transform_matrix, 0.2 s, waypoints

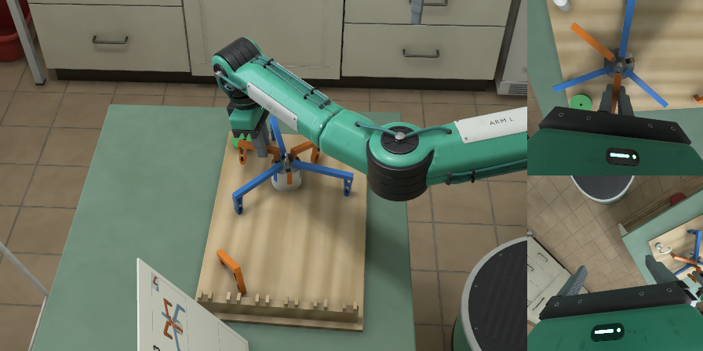R 498 19 1118, 0 0 -100, 0 100 0, 110. L 703 352 929, -20 -2 -98, -11 99 1, 11. Camera 193 1358 2032, 31 -62 -72, -90 -42 -3
right matrix: -1.000 0.000 -0.002 0.498 0.000 1.000 -0.002 0.019 0.002 -0.002 -1.000 1.118; gripper: 0.110
left matrix: -0.972 -0.114 -0.205 0.703 -0.113 0.993 -0.018 0.352 0.205 0.006 -0.979 0.929; gripper: 0.011

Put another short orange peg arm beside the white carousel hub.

right matrix: -1.000 0.000 -0.002 0.498 0.000 1.000 -0.002 0.020 0.002 -0.002 -1.000 1.118
left matrix: -0.972 -0.113 -0.204 0.701 -0.111 0.994 -0.018 0.354 0.205 0.006 -0.979 0.922; gripper: 0.000
